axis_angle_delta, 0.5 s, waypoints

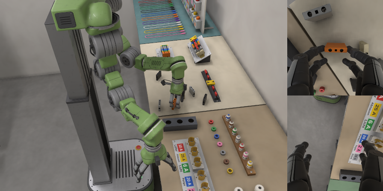R 220 -561 142, 0 0 -100, 98 22 0, 126, tips 18 -74 147, 18 74 147, -18 74 147, -18 -74 147. L 396 -77 39, 0 0 -100, 46 89 -1, 49, tips 18 34 147, 18 -31 147, -18 -28 147, -18 28 147. Base. Camera 190 -1174 1057, 2 76 -65, 99 -8 -7

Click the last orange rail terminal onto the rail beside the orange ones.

right position: 0.0 0.0 0.0; index: 0.0 0.0 0.0; middle: 0.0 0.0 0.0; ring: 0.0 0.0 0.0
left position: 0.0 0.0 1.3; rotation: -0.08 -0.54 -0.84 0.1; gripper: 3.0; thumb: 0.0 -5.1 -2.9; index: 0.0 6.4 -5.0; middle: 0.0 6.0 -4.3; ring: 0.0 -5.9 -4.3
